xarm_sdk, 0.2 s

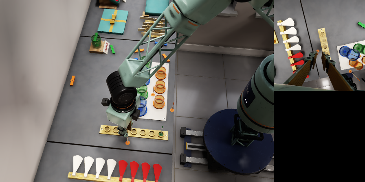R 743 328 944, -1 -1 -100, -35 -94 2, 23. Base. Camera 650 799 1979, 5 -55 -84, -99 -10 0
arm.set_servo_cartesian([743.3, 328.3, 943.6, 179.1, 0.2, -20.6])
arm.set_gripper_position(111)
base.move(0.0, 0.0, 0.0)

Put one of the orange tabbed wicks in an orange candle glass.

arm.set_servo_cartesian([745.5, 336.7, 935.6, 180.2, 0.2, -20.1])
base.move(-0.2, 0.1, 0.0)
